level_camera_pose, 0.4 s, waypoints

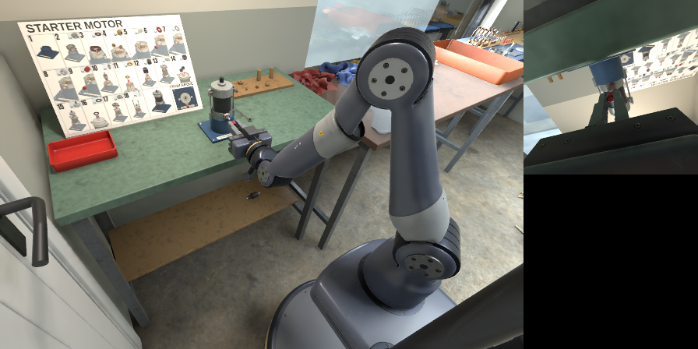R -40 435 661, -51 0 86, -86 -1 -51, 13. Base. Camera 1353, 6 69 72, 100 -9 0
R490609415449500586414499449013 B500500500

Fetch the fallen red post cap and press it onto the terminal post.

R488609418449500586414499449008
